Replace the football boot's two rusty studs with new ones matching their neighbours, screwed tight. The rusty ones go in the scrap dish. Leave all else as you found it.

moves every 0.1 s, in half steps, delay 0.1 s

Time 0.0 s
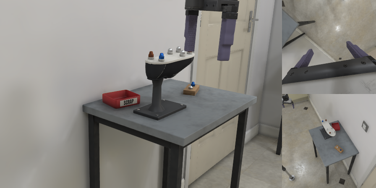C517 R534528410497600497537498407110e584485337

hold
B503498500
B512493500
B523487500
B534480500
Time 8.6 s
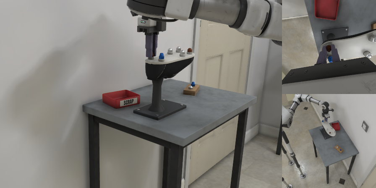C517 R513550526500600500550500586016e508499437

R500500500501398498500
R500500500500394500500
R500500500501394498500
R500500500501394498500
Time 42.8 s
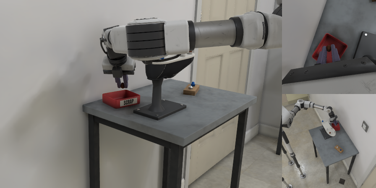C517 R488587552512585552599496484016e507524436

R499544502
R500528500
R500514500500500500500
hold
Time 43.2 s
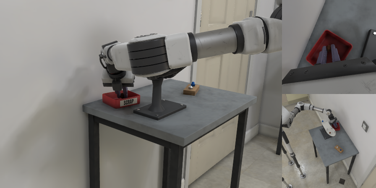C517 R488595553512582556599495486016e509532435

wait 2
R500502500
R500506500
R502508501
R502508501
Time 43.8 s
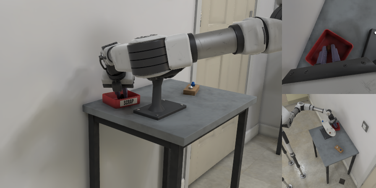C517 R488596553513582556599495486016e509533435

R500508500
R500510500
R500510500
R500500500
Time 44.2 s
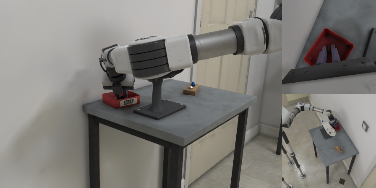C517 R488598553513582556599495486016e509534435

hold
hold
hold
hold
hold
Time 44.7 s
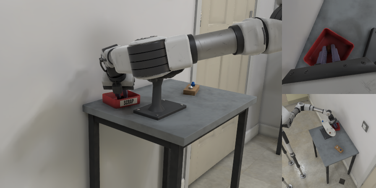C517 R488598553513582556599495486016e509534435

R500500500500500500510
R500500500500500500507
hold
hold
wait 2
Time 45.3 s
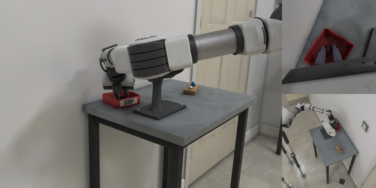C517 R488598553513582556599495486023e509534435

R500498500
R500488500
R500474500
R506458508501506504500
R516446522499514510500
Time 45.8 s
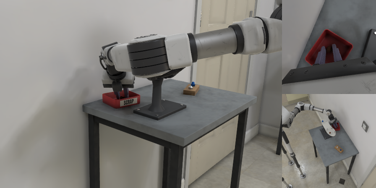C517 R488595553513582556599495486023e509532435

R530446547495520515500
R544454568495526517500
R553466581494530519500
R554476583494530521500
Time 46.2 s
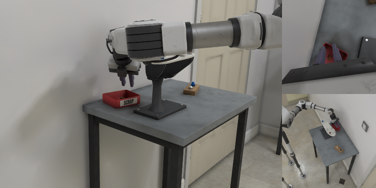C517 R494584562512585552596504472023e507524444

R559482582492530521500
R561488581492530519500
R564492580490530518500
R567496576489530517500
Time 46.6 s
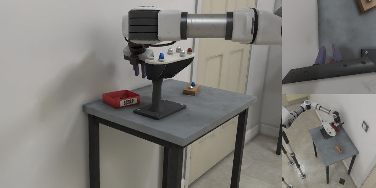C517 R507580580510589544585515450023e508518464

R572496574489530517500
R576498569487530517500
R582500560485528514500
R588502554483526514500
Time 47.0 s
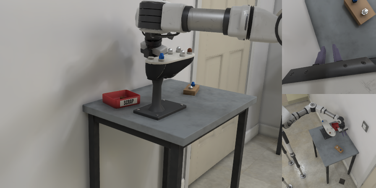C517 R522579596508594533569519430023e515513487

R594502541481526513500
R599502525482526511500
R602504508481524509500
R603506491479522508500
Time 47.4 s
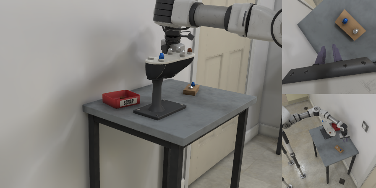C517 R542579605504598519552514416023e527511505

R587514480479518506500
R566522474482514505500
R540526479489508503500
R518526489493504502500
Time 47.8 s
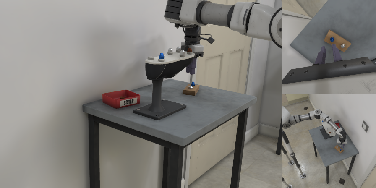C517 R561582602501600504539503408023e535510514

R506518495
R500508500
hold
hold
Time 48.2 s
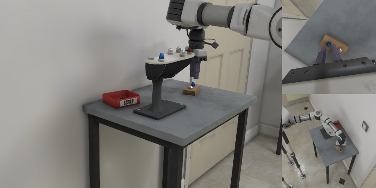C517 R564586601500600501537501407023e537511515

R498510499500508500505
R496522501500514500500
R498530501500518500500
R499532502500520500500
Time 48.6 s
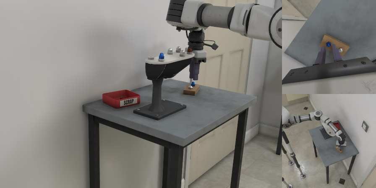C517 R563588601500600500532501405023e537512516

R500526500500518500500
R500520500500514500500
hold
R500504500
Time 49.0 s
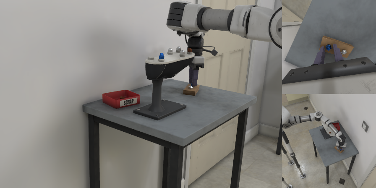C517 R563594601500600500519500402028e537516516

R500500500
hold
R500498500500500500482
hold
R500500500
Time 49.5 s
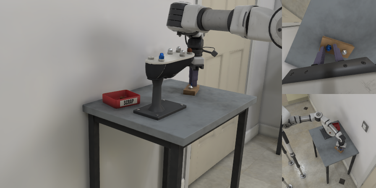C517 R563594601500600500519500402028e537516516

hold
hold
hold
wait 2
R500486500
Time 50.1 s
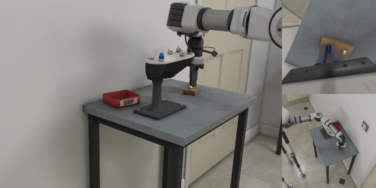C517 R563594601500600500519500402016e537516516

R498468499
R491442503500492500500
R480422504500482500500
R471408500500478500500
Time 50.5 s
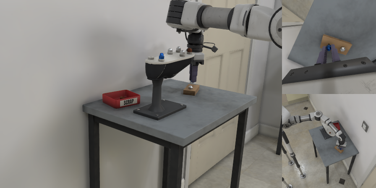C517 R562588601500600500521500402016e537512516

R467404490498478499500
R465406479498478499500
R459410469500476500500
R454416457500476500500
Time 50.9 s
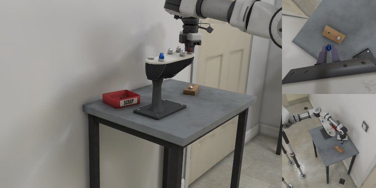C517 R555567599500600500537500407016e534502511

R453424446498478499500
R452434438498478499500e462466439
R452442431498476499500
R450450424498476499500
